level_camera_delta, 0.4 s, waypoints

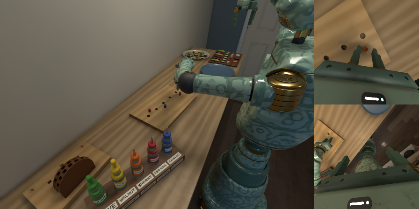R 496 191 1016, 0 100 0, 93 0 36, 110. L 150 571 923, -7 95 31, 98 0 19, 32. Base. Camera 653, -1 61 79, 100 2 0

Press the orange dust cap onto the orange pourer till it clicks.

R500500500 L499523499500500500497 B500500500
